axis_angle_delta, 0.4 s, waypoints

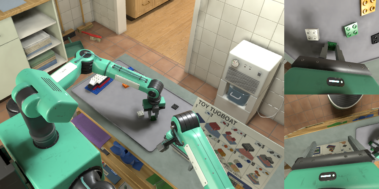R 405 -278 255, 0 0 -100, 0 100 0, 110. L 620 56 25, 0 0 -100, 84 -54 0, 25. Base. Camera -74 -566 1158, 49 50 -72, 72 -69 1

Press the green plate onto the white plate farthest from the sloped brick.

right position: 0.0 0.0 0.0; rotation: -0.70 -0.72 -0.01 0.1
left position: 0.0 -0.1 -0.2; rotation: -0.06 0.04 -1.00 0.6; gripper: 1.2
base: 0.0 0.0 0.0
